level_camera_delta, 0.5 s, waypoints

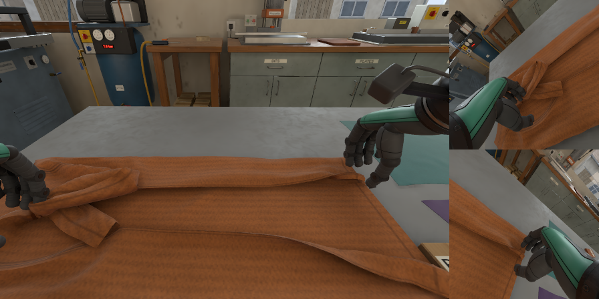R 238 222 274, 0 100 -1, 0 1 100, 40, tips 15 19 124, 21 74 125, 4 74 125, -13 75 122, -28 76 109. L -253 205 159, 0 100 0, 0 0 -100, 40, tips 15 -19 124, 21 -75 125, 4 -74 126, -13 -75 122, -27 -77 109. Base. Head 0 8. Camera 1068, 0 55 83, 100 0 0

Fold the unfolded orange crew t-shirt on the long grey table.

R500298479501500500500t500499501i500500500m500500500r500500500l500500501 L510315508502500500499t500500500i500500500m500500500r500500500l500500500 B500500500 E500501
